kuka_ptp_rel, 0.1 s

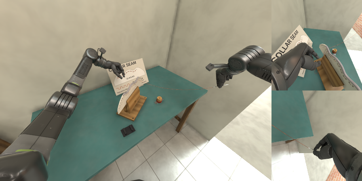R joints 108 41 -99 72 67 -69 32, 665 -325 232, -2 -28 -96, 100 -1 -1, 0, tips 15 40 124, 16 53 126, 7 44 70, -9 40 63, -22 39 57. L joints 75 32 -29 49 84 -84 -1, 648 258 225, -22 -58 -78, -95 32 3, 1, tips 15 -35 124, 16 -58 126, 6 -44 75, -10 -40 66, -21 -39 59. Torso joints 241. Base. Head 14 35. Camera 124 22 578, 73 20 -65, 25 -97 -2

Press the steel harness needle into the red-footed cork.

R: PTP_REL {A1 0.64, A2 1.56, A3 -1.15, A4 0.15, A5 -1.91, A6 0.64, A7 -2.18}
L: PTP_REL {A1 0.91, A2 -0.14, A3 -0.95, A4 -0.37, A5 -1.14, A6 -0.99, A7 3.15}
L: GRIP(1.3)
